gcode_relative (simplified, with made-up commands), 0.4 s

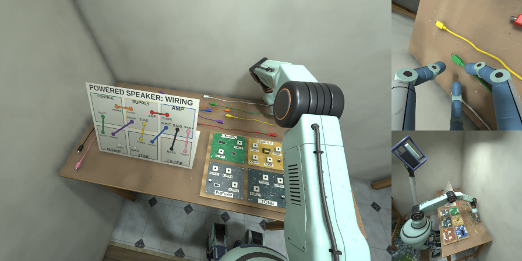R 623 -82 58, -5 -64 -77, 5 77 -64, 35, tips 0 -29 147, 20 12 147, -20 12 147. Base. Camera 42 224 677, 53 11 -84, 20 -98 0

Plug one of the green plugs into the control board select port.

G91 G1 X0.6 Y-2.8 Z-9.5 A0.0 B0.0 C0.0 S12.2
M100 (thumb) 0.0 9.0 -3.6
M100 (index) -11.7 -6.7 -5.8
M100 (middle) 11.7 -6.7 -5.8
